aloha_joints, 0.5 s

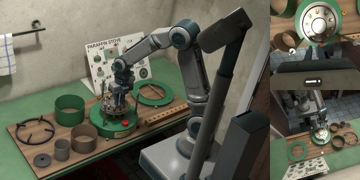R joints -31 18 -10 121 5 40 20, 441 154 210, 0 0 -100, -5 -100 0, 18. Torso joints 575. Base. Camera -630 977 1253, 62 -53 -58, -58 -81 12
[-0.535, 0.318, -0.172, 2.120, 0.085, 0.705, 0.354, 0.17, 0.575, 0.000, 0.000, 0.000]

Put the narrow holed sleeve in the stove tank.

[-0.796, 0.334, -0.146, 2.051, 0.072, 0.757, 0.844, 0.17, 0.575, 0.000, 0.000, 0.000]
